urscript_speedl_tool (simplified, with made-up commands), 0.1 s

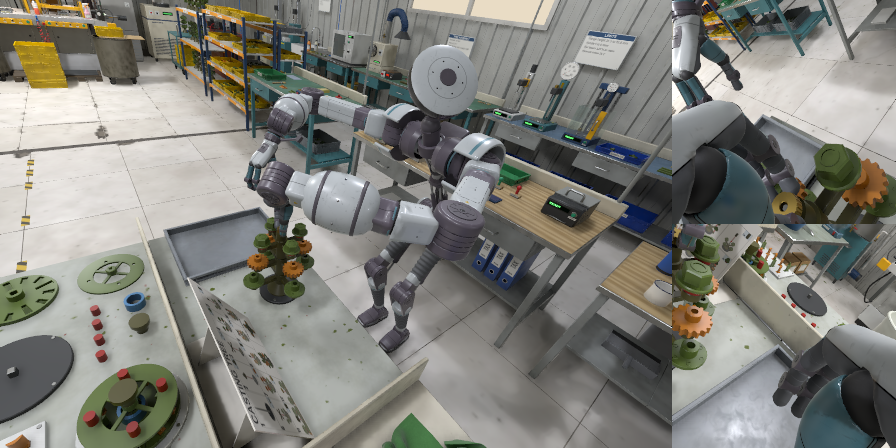R -215 611 1096, 0 100 0, -57 -1 -82, 50, tips 21 23 153, 34 93 154, 9 93 154. L -101 597 807, -1 100 0, 18 0 -98, 18, tips 25 -37 153, 34 -76 154, 8 -75 154. Base. Camera 1643, 7 57 82, 99 -12 0

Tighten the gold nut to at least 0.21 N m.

right: speedl(in_tool([0.000, 0.000, 0.000, 0.00, 0.00, 0.00]), a=5)
right: rq_move(146)
right: set_thumb([0.000, 0.000, 0.000])
right: set_index([0.000, 0.000, 0.000])
right: set_middle([0.000, 0.000, 0.000])
left: speedl(in_tool([-0.002, -0.008, 0.001, -0.02, 0.01, 1.05]), a=5)
left: rq_move(250)
left: set_thumb([0.000, 0.000, 0.000])
left: set_index([0.000, 0.000, 0.000])
left: set_middle([0.000, 0.000, 0.000])
set_base([0.000, 0.000, 0.00])
